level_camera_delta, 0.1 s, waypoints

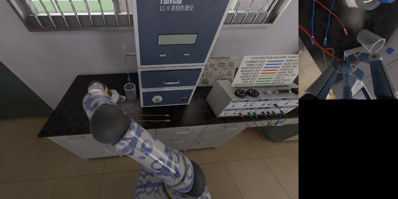R -212 561 512, 20 86 46, 35 -51 79, 13, tips 0 28 103, 8 0 127, -8 0 127. Base. Head -5 47. Camera 748, 0 73 68, 100 0 0

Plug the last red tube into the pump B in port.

R490340500514450499499t500500500i484499488m516500488 B500500500 E497500
